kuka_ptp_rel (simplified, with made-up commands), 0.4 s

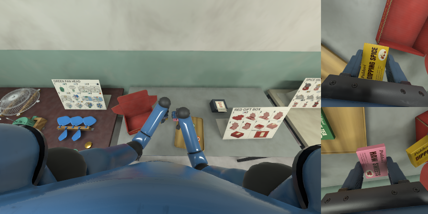R joints -18 0 107 -4 -84 12, 507 -96 157, 41 5 -91, -10 99 1, 54. L joints -28 15 90 -6 -108 -33, 477 30 149, 1 11 -99, 86 51 6, 54. Torso joints 777. Base. Camera 100 5 911, 54 4 -84, 7 -100 0

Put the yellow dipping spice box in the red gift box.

R: PTP_REL {A1 -11.55, A2 7.48, A3 -8.86, A4 -2.03, A5 0.84, A6 2.61}
R: GRIP(44.1)
L: PTP_REL {A1 9.57, A2 -5.79, A3 7.46, A4 -5.18, A5 3.24, A6 -40.73}
L: GRIP(44.1)
